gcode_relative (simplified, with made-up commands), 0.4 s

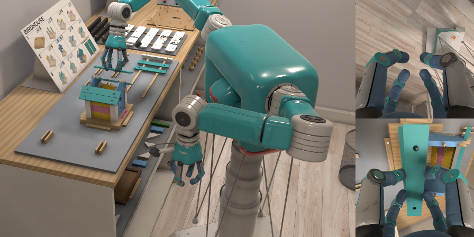R 437 -345 185, 22 33 -92, 95 16 28, 35, tips 0 -24 123, 26 0 123, 0 25 123, -25 0 123. L 388 359 216, 0 0 -100, 70 -72 0, 26, tips 0 19 123, 20 0 123, 0 -20 123, -20 0 124. Base. Camera 743 1270 1083, -28 -78 -57, -95 31 4

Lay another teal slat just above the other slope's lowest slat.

T1 G91 G1 X8.9 Y11.7 Z-9.8 A0.6 B-0.3 C0.1 S20.7
T2 G91 G1 X0.0 Y0.0 Z0.0 A0.0 B0.0 C0.0 S26.2
